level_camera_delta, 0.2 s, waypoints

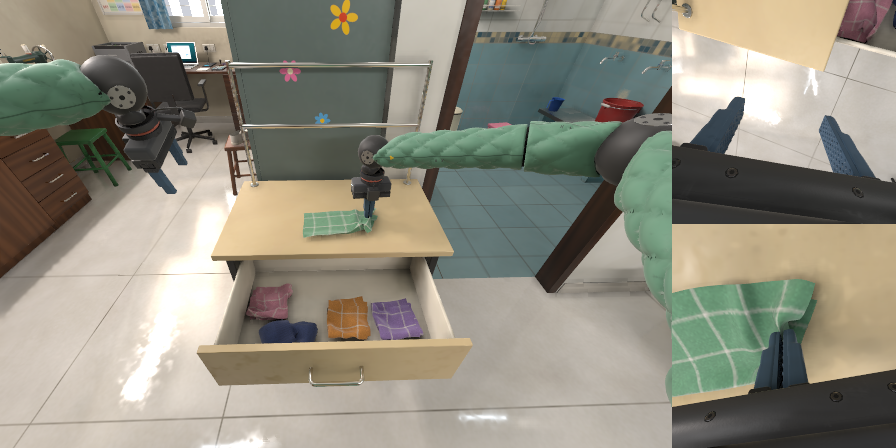R 104 527 694, 0 100 0, 99 0 10, 2. L -368 311 556, -1 96 30, 3 30 -95, 78. Base. Head 0 39. Camera 1362, 0 64 77, 100 0 0

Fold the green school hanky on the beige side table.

R505509497500500500501 L500500500 B500500500
